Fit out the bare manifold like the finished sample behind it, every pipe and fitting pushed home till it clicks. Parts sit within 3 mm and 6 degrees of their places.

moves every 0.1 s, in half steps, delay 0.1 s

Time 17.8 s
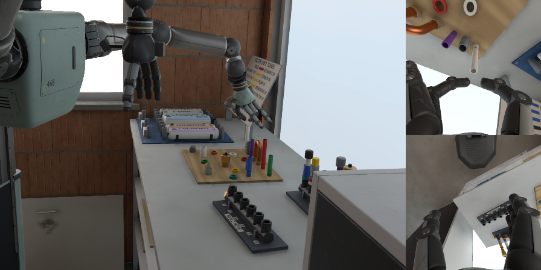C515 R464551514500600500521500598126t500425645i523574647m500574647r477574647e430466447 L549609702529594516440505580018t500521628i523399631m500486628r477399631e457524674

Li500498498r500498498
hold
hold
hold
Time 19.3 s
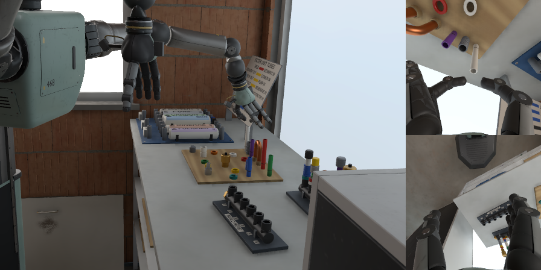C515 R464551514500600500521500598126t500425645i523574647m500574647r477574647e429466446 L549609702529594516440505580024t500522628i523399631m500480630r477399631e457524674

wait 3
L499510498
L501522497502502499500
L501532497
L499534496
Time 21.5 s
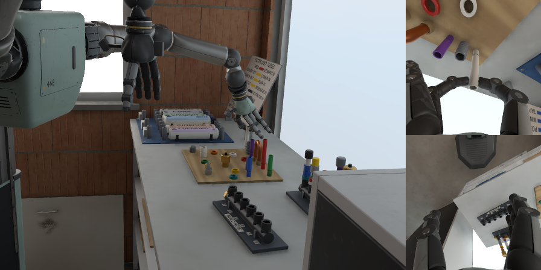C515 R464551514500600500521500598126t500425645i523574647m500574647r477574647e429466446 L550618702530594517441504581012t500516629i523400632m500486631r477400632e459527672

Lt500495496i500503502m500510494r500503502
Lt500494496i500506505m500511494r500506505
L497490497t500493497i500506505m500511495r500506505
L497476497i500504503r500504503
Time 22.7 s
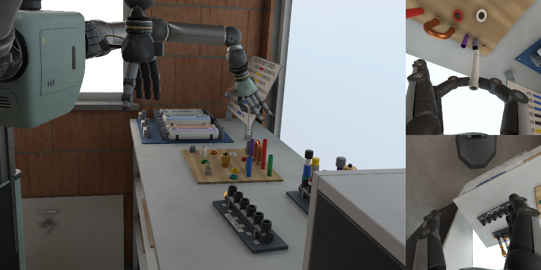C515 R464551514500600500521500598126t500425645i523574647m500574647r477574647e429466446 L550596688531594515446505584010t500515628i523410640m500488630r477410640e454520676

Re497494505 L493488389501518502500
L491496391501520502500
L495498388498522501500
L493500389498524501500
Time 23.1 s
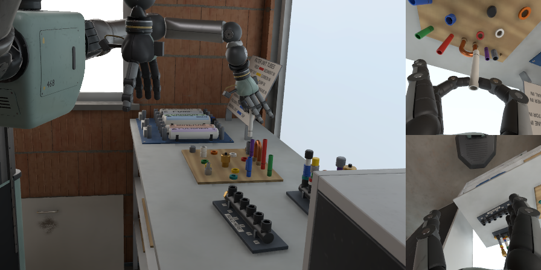C515 R464551514500600500521500598126t500425645i523574647m500574647r477574647e429465447 L549594664532594511459504591010t500515628i523410640m500488630r477410640e455518675

L493498389498526501500
L493498391498526501500
L493498389498526501500
L493496391500526500500
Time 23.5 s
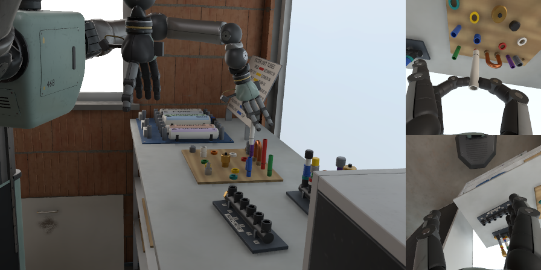C515 R464551514500600500521500598126t500425645i523574647m500574647r477574647e429465447 L548594643533594504475504597010t500515628i523410640m500488630r477410640e459518672

L493498389500528500500
L495498390497528499500e537484465
L495498390497528499500e538486462
L493496389500530500500e541488457
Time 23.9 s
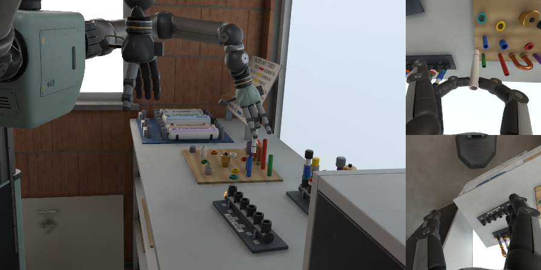C515 R464551514500600500521500598126t500425645i523574647m500574647r477574647e429465447 L547595616534594496498505600010t500515628i523410640m500488630r477410640e468515664

L493498389500530500500
L493496389498530501500
L493496391498528501500
L493496389500528500500
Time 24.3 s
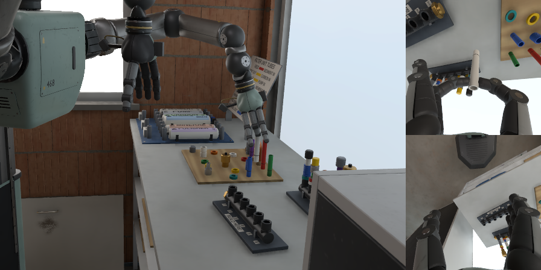C515 R464551514500600500521500598126t500425645i523574647m500574647r477574647e429465447 L546594592531594489520505598010t500515628i523410640m500488630r477410640e477513653

L493498391500528500500e541490434
L493498391498526501500e538490431
L495496390497526499500e536494429
L493498391499526498500
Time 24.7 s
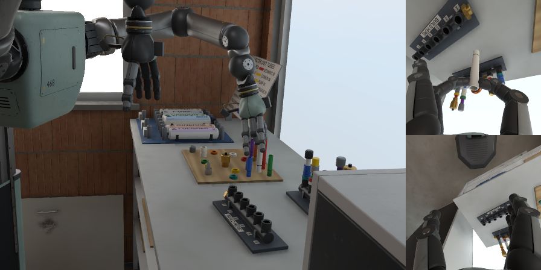C515 R464551514500600500521500598126t500425645i523574647m500574647r477574647e429465447 L545594567528594482540506592010t500515628i523410640m500488630r477410640e485511638

L493496391500524500500
L493498391498522501500
L493498391497520499500
L493498391499520498500e519500410
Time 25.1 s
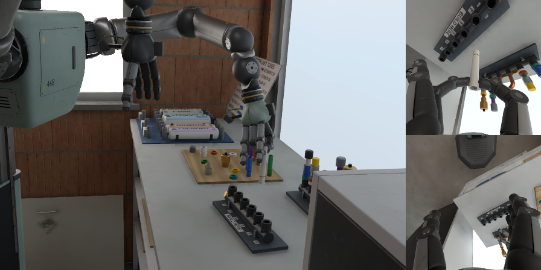C515 R464551514500600500521500598126t500425645i523574647m500574647r477574647e429465447 L544594543524594477555506583010t500515628i523410640m500488630r477410640e491512621

L494498392500518500500e514498403
L494500399500516500500e509504406
L494504411499514498500e504506417
L493506427497510499500
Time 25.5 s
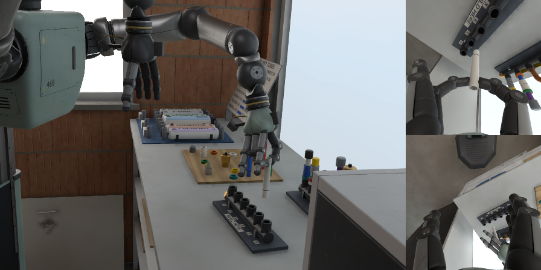C515 R464551513500600500521500598126t500425645i523574647m500574647r477574647e429465447 L543595520521594474566506575010t500515628i523410640m500488630r477410640e493511601

L496508451498506501500
L497510472
L496508489
L497502499499500498500
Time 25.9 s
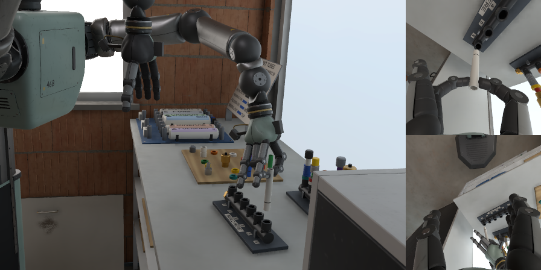C515 R464551513500600500521500598126t500425645i523574647m500574647r477574647e429465447 L543597510520594473569507572010t500515628i523410640m500488630r477410640e493513594

hold
hold
hold
L499498503
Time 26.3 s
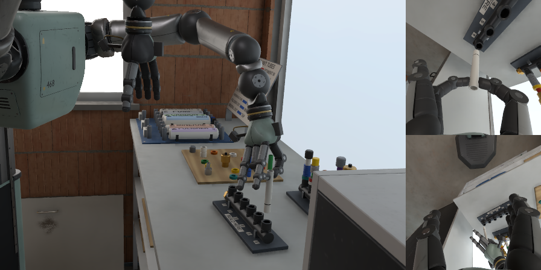C515 R464551513500600500521500598126t500425645i523574647m500574647r477574647e429465447 L543597510520594472569506572010t500515628i523410640m500488630r477410640e493513594

L499500504
hold
hold
L497498503
hold
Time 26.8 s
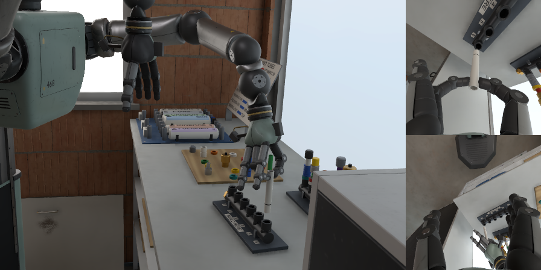C515 R464551513500600500521500598126t500425645i523574647m500574647r477574647e429465447 L543597510520594472569506572010t500515628i523410640m500488630r477410640e493513595

Lt500491496m500514492
Lt500485491i500499499m500523484r500499499
Lt500481487m500529477
Li500500499m500529476r500500499
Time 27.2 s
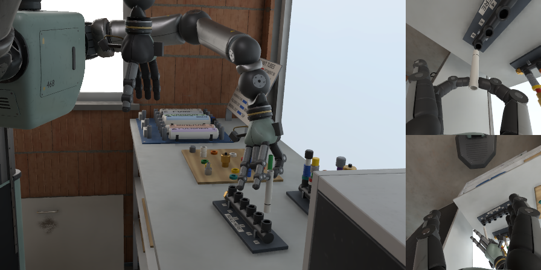C515 R464551513500600500521500598126t500425645i523574647m500574647r477574647e429465447 L543597511520594472569506572009t500515628i523412641m500488630r477412641e493513595

Lt500480487i500499499m500530476r500499499
hold
L498498501i500497498m500530475r500497498
hold
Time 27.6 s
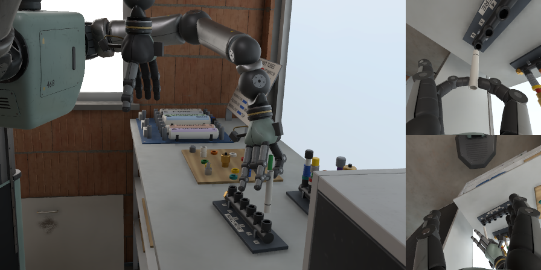C515 R464551513500600500521500598126t500425645i523574647m500574647r477574647e429465447 L543597510520594472569506572009t500514628i523415642m500488630r477415642e493513595

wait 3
L497508503502500499500
L497518505
L499524504
L499524504
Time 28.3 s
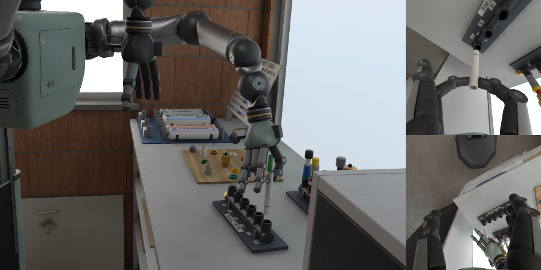C515 R464551513500600500521500598126t500425645i523574647m500574647r477574647e429465447 L543600511520594473569505572009t500514628i523415642m500488630r477415642e493515594

L499520503
L498516501
L496514501
L496510501
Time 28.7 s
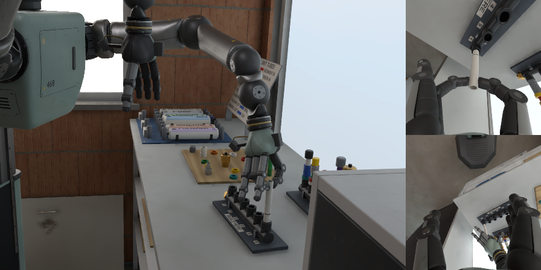C515 R464551513500600500521500598126t500425645i523574647m500574647r477574647e429465447 L543605511520594473569505572009t500514628i523415642m500488630r477415642e494518594

hold
L498500501
hold
hold
hold
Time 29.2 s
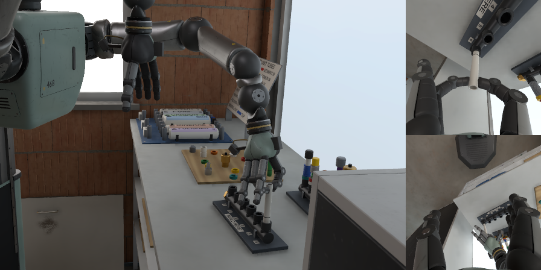C515 R464551513500600500521500598126t500425645i523574647m500574647r477574647e429465447 L543606511521594473569505572009t500514628i523415642m500488630r477415642e494518594

L498510501t500490494i500498499m500518489r500498499
L498520501t500500501i500499500m500501500r500499500
L496516501t500501500m500500501
Lm500499500
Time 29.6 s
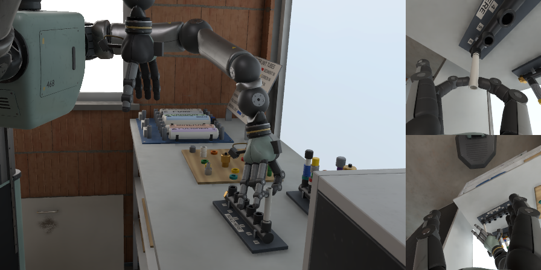C515 R464551513500600500521500598126t500425645i523574647m500574647r477574647e429465447 L543609511521594473569505572011t500515629i523415642m500487631r477415642e494520594

L499500503502500499500t500501499
L499500503t500501499i500498499m500499499r500498499
Lt500505500i500496497m500495499r500496497
L498498501t500507500i500490493m500494499r500490493
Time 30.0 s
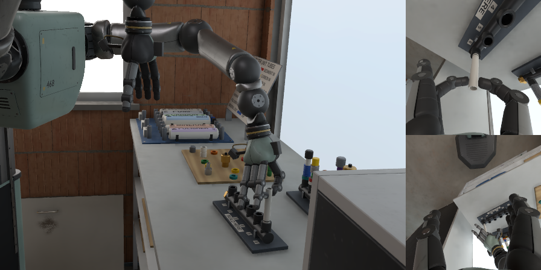C515 R464551513500600500521500598126t500425645i523574647m500574647r477574647e429465447 L543609511521594474569505572015t500517628i523414642m500485630r477414642e494520593

L498490501t500505501m500495500
L498480501t500502500i500490493m500498500r500490493
L496472501i500491493r500491493
L496472501499500498500t500499500i500492494r500492494
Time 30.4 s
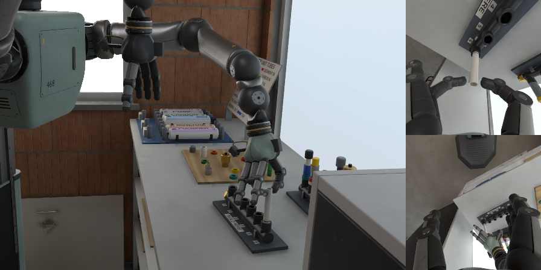C515 R464551513500600500521500598126t500425645i523574647m500574647r477574647e429465447 L543606511521594474569505572024t500522628i523403634m500481630r477403634e494518594

L496478501
L494484502
Li500498498r500498498
L498496501
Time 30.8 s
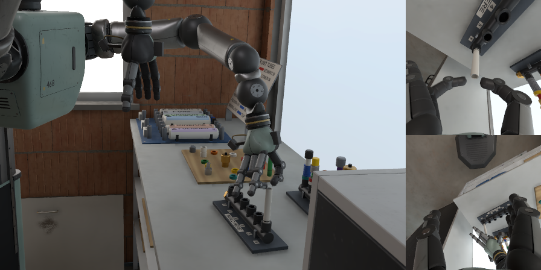C515 R464551513500600500521500598126t500425645i523574647m500574647r477574647e429465447 L542603511521594474569504572023t500521629i523399631m500481630r477399631e494516595

Li500497497r500497497
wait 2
Lt500497500i500498498m500503500r500498498
Lt500495500m500504500
Lm500504500
Lt500496500m500504500
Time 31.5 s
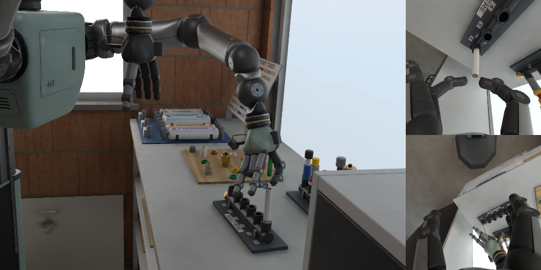C515 R464551513500600500521500598126t500425645i523574647m500574647r477574647e429465447 L543603511521594474569504572017t500518629i523400632m500483630r477400632e494516595

Li500497497m500504500r500497497
Lt500497500m500504500
Lt500497500m500504500
Lt500496500m500504500
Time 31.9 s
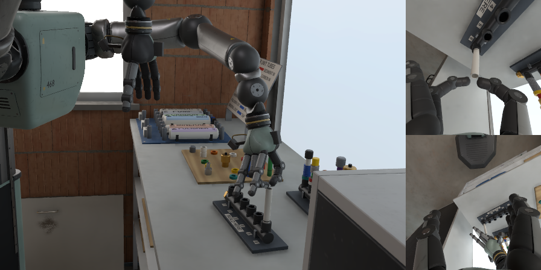C515 R464551513500600500521500598126t500425645i523574647m500574647r477574647e429465447 L543603511521594474569504572009t500514629i523401632m500488630r477401632e494516595

Lt500496500m500504500
Lt500496500m500504501
Lt500496500m500504501
Lt500496500m500504500
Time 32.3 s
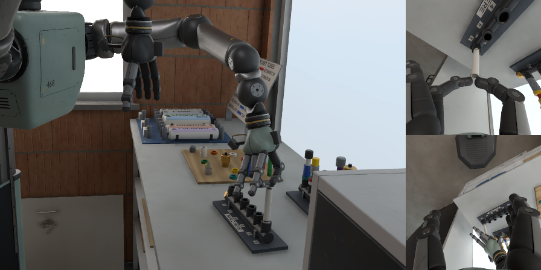C515 R464551513500600500521500598126t500425645i523574647m500574647r477574647e429465447 L543603511521594474569504572000t500510629i523401632m500493631r477401632e494516595

L498500501497500499500t500496500
L497504499497502499500t500495496i500498498m500510494r500498498
L497520499t500492494i500502502m500515490r500502502
L499544498t500496497i500509507m500509495r500509507e502526487
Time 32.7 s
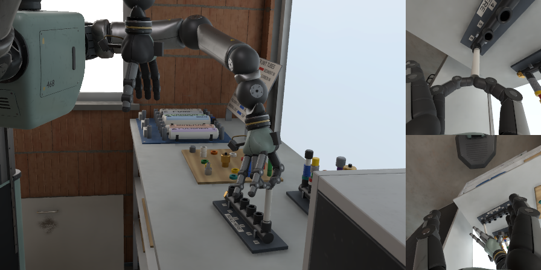C515 R464551513500600500521500598126t500425645i523574647m500574647r477574647e429465447 L543604511522593472570505571000t500507627i523402634m500495630r477402634e494518595

L498554501t500495498m500511494e502530487
L496552501501500502500t500487493i500504503m500523484r500504503e501524491
Lt500480487m500532473e501524491
Li500501500m500533472r500501500
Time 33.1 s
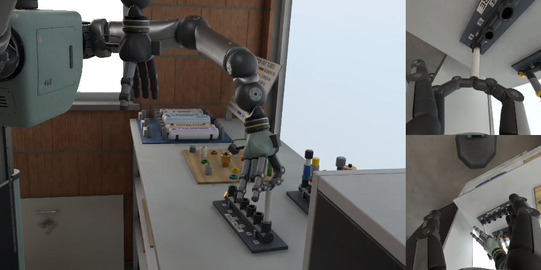C515 R463551514501600500521500598126t500425645i523574647m500574647r477574647e429465447 L543605511524593471570504572000t500507624i523409639m500495627r477409639e494518594

Li500501501m500533474r500501501
L496532501t500483490i500499499m500529478r500499499
L496506501t500497499i500492494m500512493r500492494
L496486501t500514504i500487490m500488503r500487490
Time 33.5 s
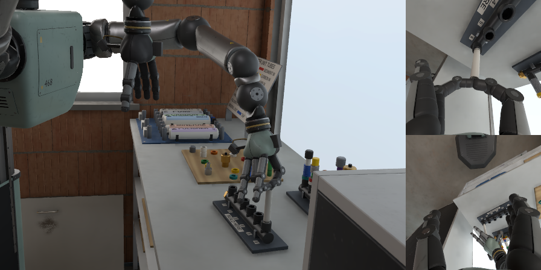C515 R464551514500600500521500598126t500425645i523574647m500574647r477574647e429465447 L543605511522593472570505571000t500507625i523411640m500496627r477411640e494518594

L496470501t500521505i500488491m500478503r500488491
L494454519m500479503
L487446549
L486454578500500500500i500496497r500496497
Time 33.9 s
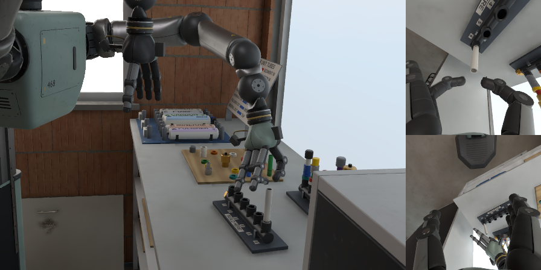C515 R464551513500600500521500598126t500425645i523574647m500574647r477574647e429465447 L542597515522593472570505571032t500526630i523400632m500476630r477400632e494513600

L488474599501500502500
L491492606501500504500t500501499e489488588
L489502607503500503500i500498498r500498498
L488504609
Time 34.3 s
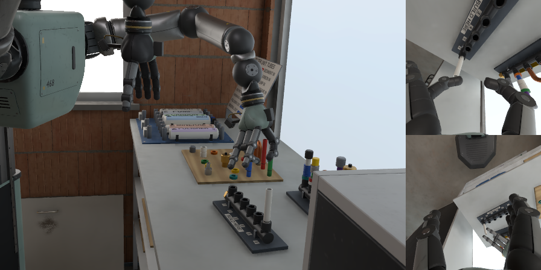C515 R464551514500600500521500598126t500425645i523574647m500574647r477574647e429465447 L540594537521594473570505572037t500528629i523399631m500474630r477399631e491510621

L486506606503500503500
L486506606i500497497r500497497
L486506606503500503500e468502576
L485508608503500503500e465504573
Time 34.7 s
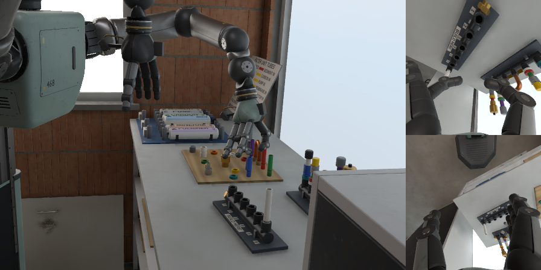C515 R464551514500600500521500598126t500425645i523574647m500574647r477574647e429465447 L538596561519595475570505572037t500528628i523399631m500474630r477399631e484511640

L486508606503500503500e462506569
L486508604503500503500e462510563
L486506604503500503500e459508560
L486506604e456508557
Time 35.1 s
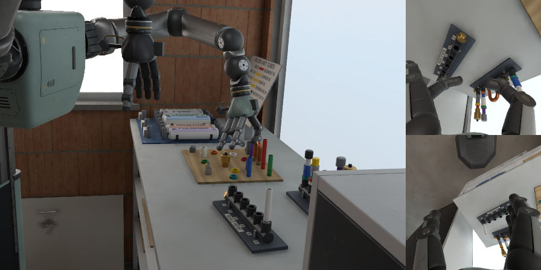C515 R464551514500600500521500598126t500425645i523574647m500574647r477574647e429465447 L535597584517596476570506572037t500528629i523399631m500474630r477399631e474513656

L486508604503498503500
L486518604
L486532599503500501500
L487552589503500503500
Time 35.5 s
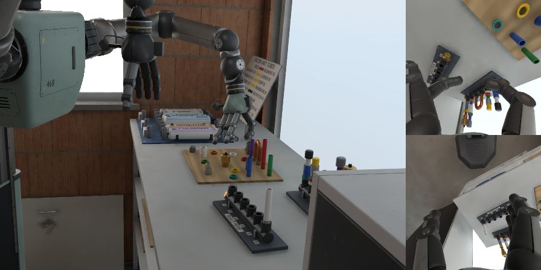C515 R464551514500600500521500598126t500425645i523574647m500574647r477574647e429465447 L532602607515596477569506572037t500528629i523399631m500474630r477399631e464517668

L491570575
L493584555503500501500
L494590538e501526502
L494582521502500499500e509522495
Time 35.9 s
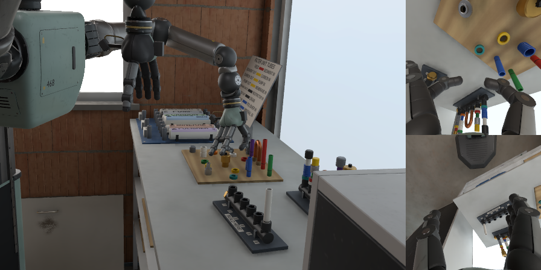C515 R464551514500600500521500598126t500425645i523574647m500574647r477574647e429465447 L531620620514597478569506572037t500528629i523399631m500474630r477399631e461523671

L496566508e513518494
L497548503
L496530501
L496516499
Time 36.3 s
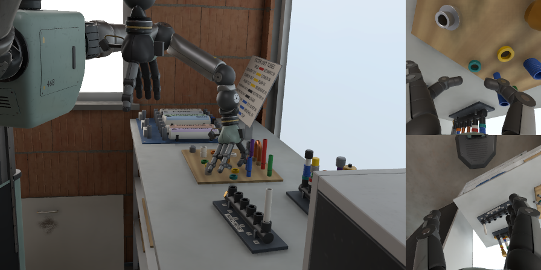C515 R464551514500600500521500598126t500425645i523574647m500574647r477574647e429465447 L531632622514597479569506572037t500528629i523399631m500474630r477399631e463527670

hold
hold
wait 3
L499496496
hold
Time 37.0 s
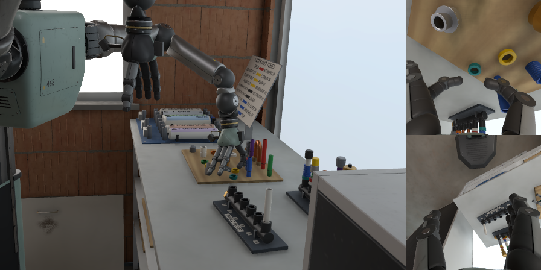C515 R464551514500600500521500598126t500425645i523574647m500574647r477574647e429465447 L531633622514597479569506572037t500528629i523399631m500474630r477399631e463527670

hold
hold
hold
L497498497
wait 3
L497508499
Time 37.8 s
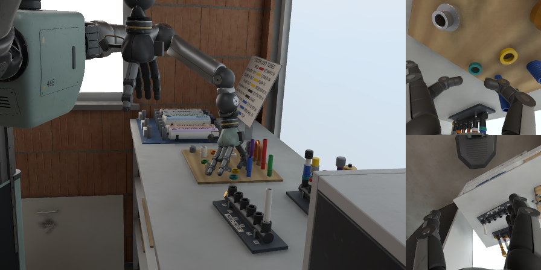C515 R464551514500600500521500598126t500425645i523574647m500574647r477574647e429465447 L531632621514597479569506572037t500528629i523399631m500474630r477399631e463527670

L496518499502498499500
L496526499
L496530499
L496524499502500499500
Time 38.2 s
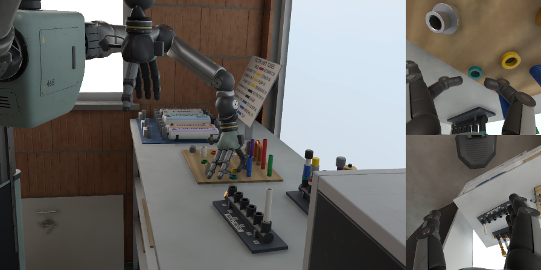C515 R464551514500600500521500598126t500425645i523574647m500574647r477574647e429465447 L530636621514597480568505573037t500528629i523399631m500474630r477399631e464528669

L497514499
L497504499
hold
Lt500501502
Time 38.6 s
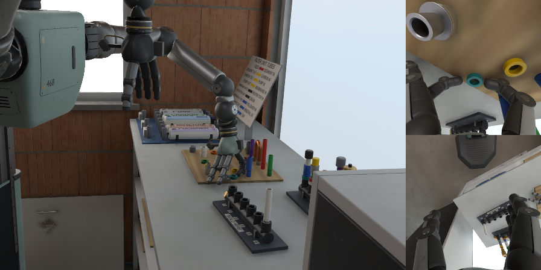C515 R464551514500600500521500598126t500425645i523574647m500574647r477574647e429465447 L530640621515597481568504573036t500527628i523399631m500474630r477399631e465530668

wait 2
Lt500497501i500498498m500503500r500498498
Lt500496501m500505500
Lt500496501
Lm500505500
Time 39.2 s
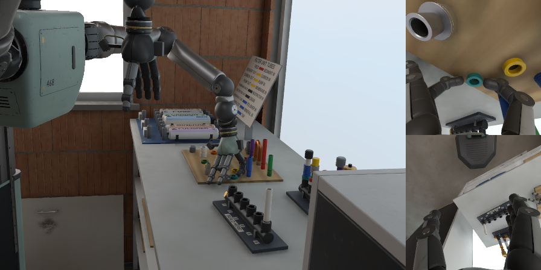C515 R464551514500600500521500598126t500425645i523574647m500574647r477574647e429465447 L530640622515597481568504573030t500525628i523400631m500478630r477400631e465530668

Lt500497501m500505500
Lm500505500
L495504497t500502501m500501500
Lt500499499i500498498m500503498r500498498
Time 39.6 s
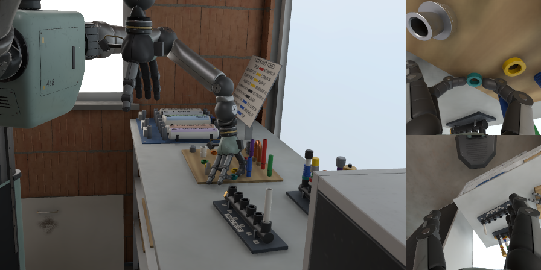C515 R464551514500600500521500598126t500425645i523574647m500574647r477574647e429465447 L530640621515597481568504573026t500524628i523400632m500481630r477400632e465530668

Lt500497499i500501501m500507496r500501501
Lt500495498i500505504m500509495r500505504
L495494497t500495499i500507505m500508496r500507505
L495478497t500494499i500507505m500509497r500507505
L497450497i500507505m500507498r500507505
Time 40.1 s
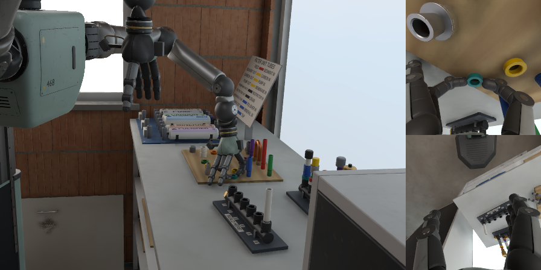C515 R464551514500600500521500598126t500425645i523574647m500574647r477574647e429465447 L530638621514597481569504573023t500523628i523407637m500483629r477407637e464529668

L498420494t500497500i500507504m500504500r500507504
L498398488e488464508
L499392479500502500500m500505498e493460504
L502394468500504500500i500505502m500506497r500505502e503462495
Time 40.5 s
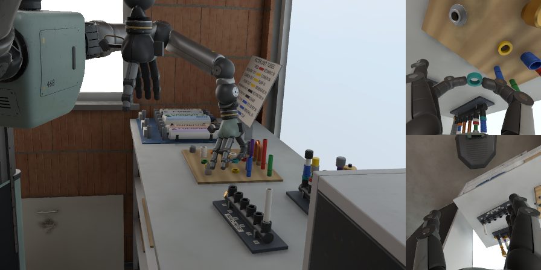C515 R464551514500600500521500598126t500425645i523574647m500574647r477574647e429465447 L530619619515597480569504572024t500523629i523414641m500482631r477414641e461522671

L504398454501508502500t500496498i500506503m500507496r500506503
L505410437501510502500t500495498i500506503m500508496r500506503
L507428420500512500500t500494497m500508496
L508448405500514500500t500495498i500503501m500507497r500503502
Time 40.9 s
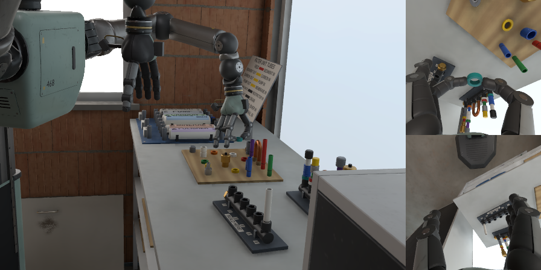C515 R464551514500600500521500598126t500425645i523574647m500574647r477574647e429465447 L532599606513597479574504567023t500523629i523420644m500483630r477420644e465515666

L508472396500516500500t500497499m500504499r500502501
L510486391500516500500i500498499r500499499e557480431
L510492389500516500500i500496498r500497498e556480422
L510494389500518500500i500495498r500495498e553486419
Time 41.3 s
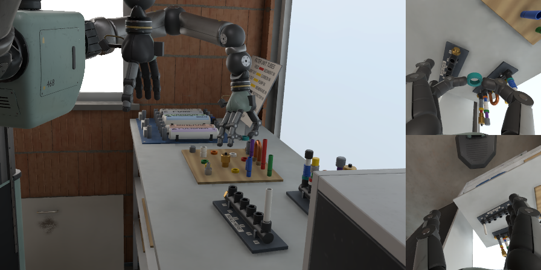C515 R464551514500600500521500598126t500425645i523574647m500574647r477574647e429465447 L535595583510597478581504558024t500523629i523420644m500482631r477421644e477510652

L508496392497518499500e547492419
L510496389497518499500
L508496390500516500500
L507496388500516500500
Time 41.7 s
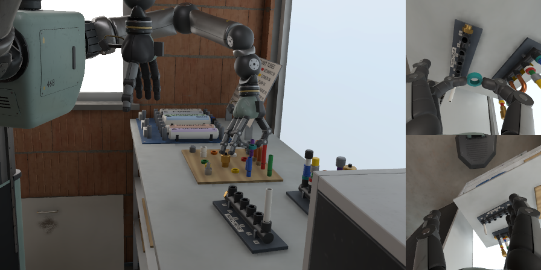C515 R464551514500600500521500598126t500425645i523574647m500574647r477574647e429465447 L537595559507597477588505547024t500523629i523417642m500482631r477417643e487509633

L510496389499516498500
L510496391499516498500i500499500r500499499
L508496392499514498500
L507496392499514498500e510498389
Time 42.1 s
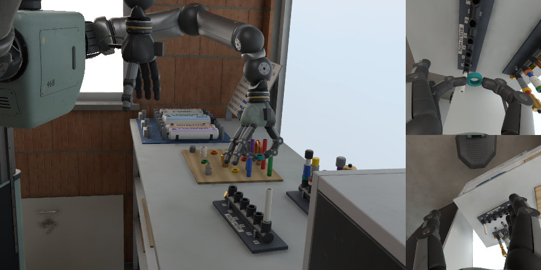C515 R464551514500600500521500598126t500425645i523574647m500574647r477574647e429465447 L540595535505597476593504536024t500523629i523415642m500482631r477416642e492509611

L507500399500512500500
L507502411499510498500
L504506429499506498500
L503508451
